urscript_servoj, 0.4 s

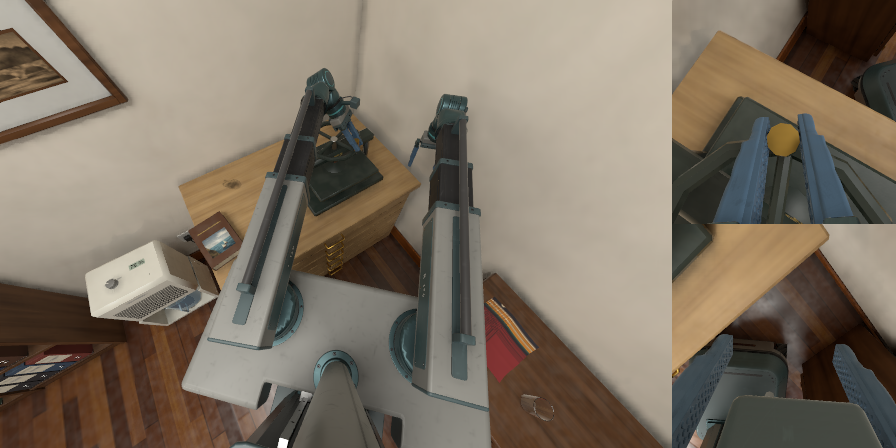R joints 1 103 108 0 -90 -1, 662 -178 927, 0 0 -100, 0 -100 0, 80. L joints 3 103 134 34 -97 79, 666 71 971, -10 -56 -82, -98 17 0, 21. Torso joints 678. Camera 24 12 1607, 43 10 -90, 21 -98 0
servoj([0.0120, 0.103, 0.108, 0.0001, -1.5710, -0.0126]) # right
rq_move(0) # right
servoj([0.0564, 0.103, 0.134, 0.5985, -1.6974, 1.3769]) # left
rq_move(187) # left
set_torso([0.678])

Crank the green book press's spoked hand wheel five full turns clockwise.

servoj([0.0134, 0.103, 0.108, -0.0002, -1.5712, -0.0134]) # right
servoj([0.2043, 0.080, 0.110, 0.5806, -1.7783, 1.2525]) # left
rq_move(201) # left
